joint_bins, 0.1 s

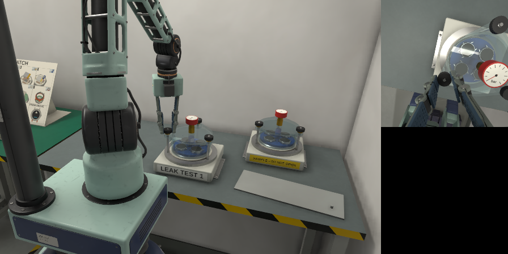R joints -32 14 -33 124 11 45 -36, 406 12 1007, 0 0 -100, 47 -88 0, 29. Torso joints 393. Base. Camera -475 -323 1437, 87 25 -41, 29 -96 3

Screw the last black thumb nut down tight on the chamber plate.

123 129 122 128 131 128 166 34 128 128 128 128
